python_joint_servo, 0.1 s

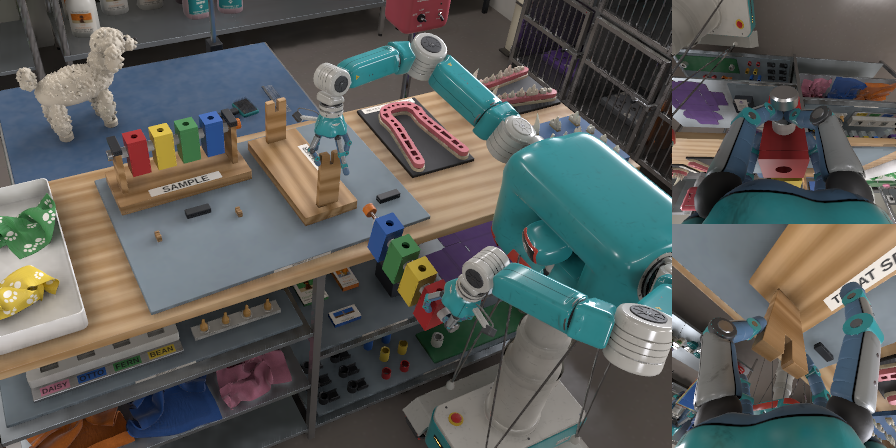R joints 102 95 -95 88 -62 85 9, 451 -479 175, 6 18 -98, -100 -6 -7, 54, tips 0 -33 122, 76 0 121, 0 34 123, -82 0 119. L joints 111 49 -92 106 -65 60 123, 425 52 133, 3 -29 -96, 65 73 -20, 36, tips 0 9 121, 10 0 123, 0 -40 123, -39 0 122. Torso joints 389. Base. Camera 1096 744 1256, -35 -64 -69, -90 44 6
right.servo_j([1.783, 1.649, -1.650, 1.544, -1.076, 1.491, 0.151])
right.gripper.move(0.054)
right.move_thumb(0.000, -0.033, 0.122)
right.move_index(0.076, 0.000, 0.121)
right.move_middle(0.000, 0.034, 0.123)
right.move_ring(-0.082, 0.000, 0.119)
left.servo_j([1.936, 0.859, -1.608, 1.857, -1.139, 1.039, 2.148])
left.gripper.move(0.036)
left.move_thumb(0.000, 0.009, 0.121)
left.move_index(0.010, 0.000, 0.123)
left.move_middle(0.000, -0.040, 0.123)
left.move_ring(-0.039, 0.000, 0.122)
torso.move(0.389)
base.move(0.000, 0.000, 0.000)

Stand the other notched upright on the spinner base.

right.servo_j([1.793, 1.649, -1.649, 1.584, -1.112, 1.487, 0.193])
right.gripper.move(0.039)
right.move_thumb(0.000, -0.015, 0.116)
right.move_middle(0.000, 0.007, 0.113)
right.move_ring(-0.086, 0.000, 0.117)
left.servo_j([1.927, 0.876, -1.600, 1.869, -1.138, 1.019, 2.143])
left.gripper.move(0.021)
left.move_thumb(0.002, -0.012, 0.106)
left.move_index(-0.027, 0.008, 0.089)
left.move_middle(0.008, 0.003, 0.100)
left.move_ring(0.004, 0.003, 0.098)
